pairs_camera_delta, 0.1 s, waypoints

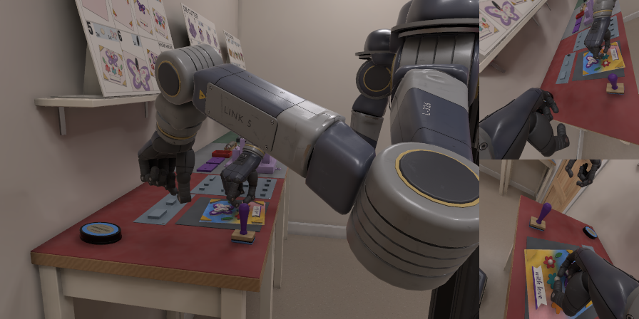R 4 121 884, -1 98 21, -71 14 -69, 2, tips 18 34 107, 19 56 108, 7 45 62, -10 42 56, -22 42 51. L -107 69 587, -1 98 22, 49 19 -85, 12, tips 18 -28 107, 17 -67 108, 6 -43 74, -10 -40 66, -22 -39 59. Base. Camera 1144, 1 -98 -22

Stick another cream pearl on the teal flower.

R: position x=+0 y=+7 z=+1 rotation rx=+0.0 ry=+0.7 rz=+0.0 grip=-2 thumb thumb_x=+0 thumb_y=+3 thumb_z=-2 index index_x=+1 index_y=-6 index_z=-3 middle middle_x=+0 middle_y=-1 middle_z=+1 ring ring_x=+0 ring_y=+0 ring_z=+0 little little_x=+1 little_y=-1 little_z=+1 | L: position x=-1 y=+0 z=+0 rotation rx=-0.1 ry=-0.1 rz=-0.1 grip=+1 thumb thumb_x=+0 thumb_y=+0 thumb_z=+0 index index_x=+0 index_y=+0 index_z=+1 middle middle_x=+0 middle_y=+0 middle_z=+0 ring ring_x=+0 ring_y=+0 ring_z=+0 little little_x=+0 little_y=+0 little_z=+0 | base forward=+0 left=+0 turn_left=+0.0
